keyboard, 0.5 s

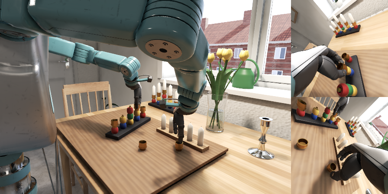R 123 290 642, 0 100 0, 4 0 100, 52, tips 15 13 124, 24 80 125, 7 81 125. L -42 249 901, 1 100 0, -7 0 -100, 20, tips 16 -29 124, 24 -63 124, 6 -66 125. Base. Camera 374, 0 23 97, 100 0 0

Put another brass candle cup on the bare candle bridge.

R> x1 L> e57 x15 thumb -1 1 1 index 0 0 1 middle 0 0 1
